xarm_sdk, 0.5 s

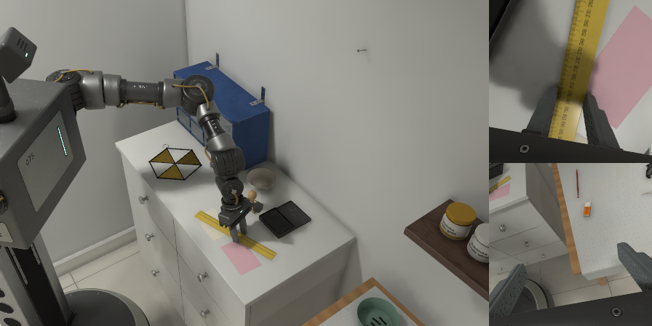R 491 -498 202, 49 57 -66, 68 -72 -12, 110. L 605 170 14, 19 -9 -98, -44 -90 0, 33. Camera 756 -822 1191, -11 75 -65, 99 16 2
right.set_servo_cartesian([491.5, -497.7, 201.6, -169.8, -47.9, 35.6])
right.set_gripper_position(850)
left.set_servo_cartesian([604.5, 170.2, 14.3, 179.9, -12.0, -25.9])
left.set_gripper_position(254)

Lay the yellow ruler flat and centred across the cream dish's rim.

right.set_servo_cartesian([491.9, -497.5, 201.5, -169.8, -47.9, 35.6])
left.set_servo_cartesian([609.8, 194.6, 81.5, 180.0, -12.2, -22.5])
left.set_gripper_position(0)
